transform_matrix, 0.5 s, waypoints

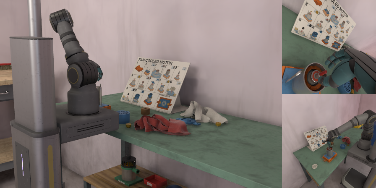R 341 325 177, 3 -1 -100, 81 -58 2, 32, tips 13 17 104, 20 62 105, 6 62 105. Base. Camera -707 -1181 463, 67 72 -20, 73 -68 1
matrix: 0.584 0.811 0.027 0.341 0.812 -0.584 -0.005 0.325 0.012 0.025 -1.000 0.177; gripper: 0.032; thumb: 0.013 0.017 0.104; index: 0.020 0.062 0.105; middle: 0.006 0.062 0.105
base: 0.000 0.000 0.000

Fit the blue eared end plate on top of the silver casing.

matrix: 0.617 0.786 0.022 0.379 0.787 -0.617 -0.006 0.264 0.009 0.021 -1.000 0.204; gripper: 0.036; thumb: 0.012 0.015 0.104; index: 0.020 0.064 0.105; middle: 0.006 0.064 0.105
